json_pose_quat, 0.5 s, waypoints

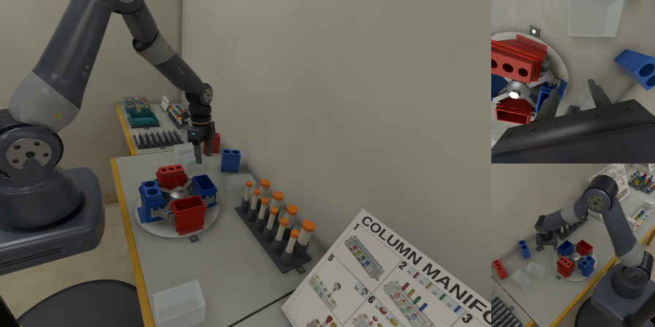R 505 115 931, 9 -11 -99, 78 62 0, 58. Base. Camera 195 -583 1363, 50 70 -50, 85 -50 15
{"arm": {"position": [0.505, 0.115, 0.931], "rotation": [0.063, 0.435, 0.898, -0.032], "gripper": 0.058}, "base": [0.000, 0.000, 0.000]}

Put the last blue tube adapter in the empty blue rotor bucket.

{"arm": {"position": [0.660, 0.185, 0.915], "rotation": [0.067, 0.185, 0.980, -0.014]}}
